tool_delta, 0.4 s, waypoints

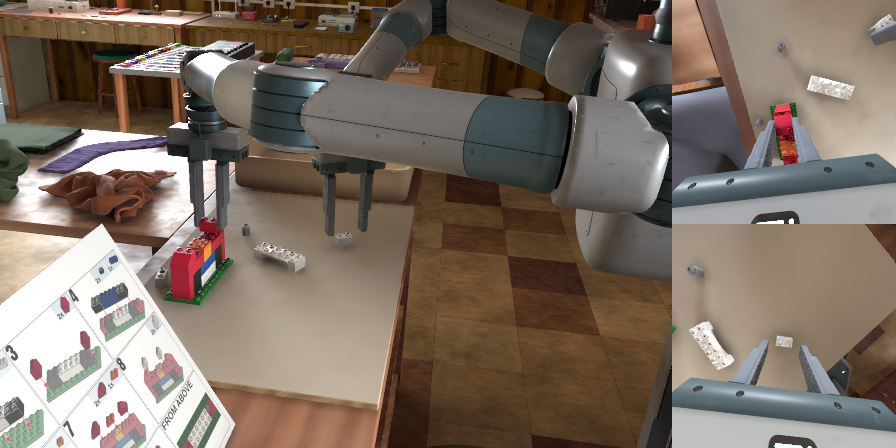R 38 525 1175, 0 100 0, 93 0 37, 58. L -205 479 1078, -1 100 -4, 98 0 -20, 30. Base. Camera 580, 1 41 91, 100 -3 0

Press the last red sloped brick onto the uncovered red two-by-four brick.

R501499507 L503499512500500500470 B500500500
